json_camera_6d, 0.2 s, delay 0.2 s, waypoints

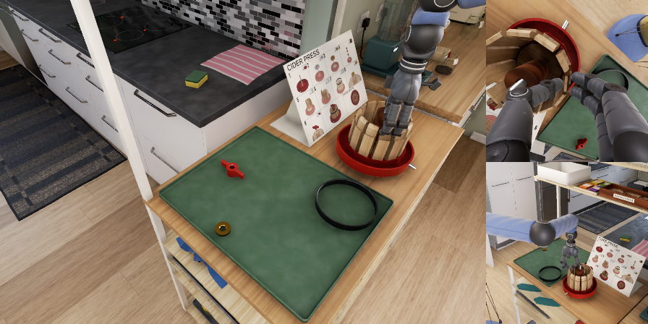R 428 -104 905, 0 75 66, -22 65 -73, 13, tips 0 -19 176, 15 17 178, -15 17 178. Base. Camera 736, -1 -72 -69
{"arm": {"position": [0.428, -0.104, 0.905], "rotation": [0.976, 0.144, -0.161, -0.216, 0.646, -0.732], "gripper": 0.013, "thumb": [0.000, -0.019, 0.176], "index": [0.015, 0.017, 0.178], "middle": [-0.015, 0.017, 0.178]}, "base": [0.000, 0.000, 0.000]}

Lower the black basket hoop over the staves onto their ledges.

{"arm": {"position": [0.388, -0.083, 0.841], "rotation": [0.976, 0.133, -0.170, -0.216, 0.646, -0.732], "gripper": 0.082, "thumb": [0.000, -0.055, 0.177], "index": [0.015, 0.055, 0.178], "middle": [-0.015, 0.054, 0.178]}, "base": [0.000, 0.000, 0.000]}
